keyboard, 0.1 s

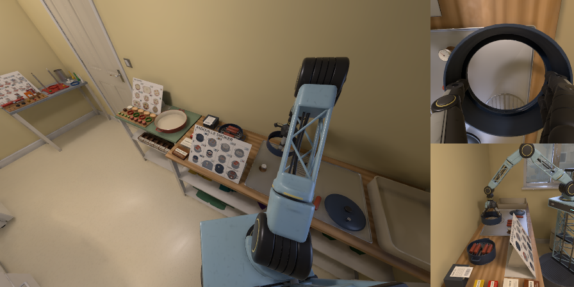R 494 786 710, -1 100 -2, 54 2 84, 152, tips 0 -84 178, 30 95 176, 0 96 175, -30 93 176. Base. Camera 932, 0 74 67, 100 0 0

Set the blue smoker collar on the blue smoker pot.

> a22 r2 w12 thumb 0 -1 -2 index 0 0 -1 ring 0 1 -1
